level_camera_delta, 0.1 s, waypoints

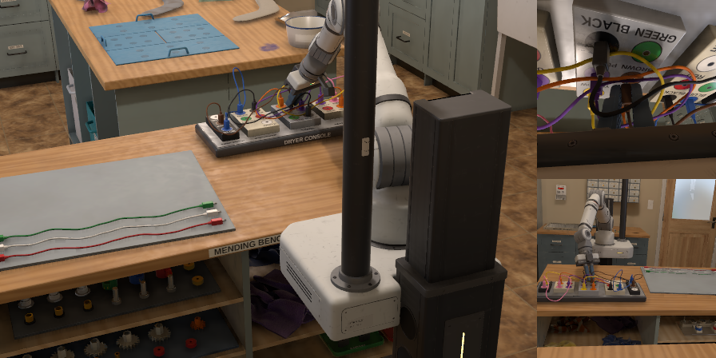R 47 849 2236, -38 83 42, -75 0 -67, 11. Base. Camera 937, -1 44 90, 100 2 0

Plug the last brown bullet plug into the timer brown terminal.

R494501499499500500489
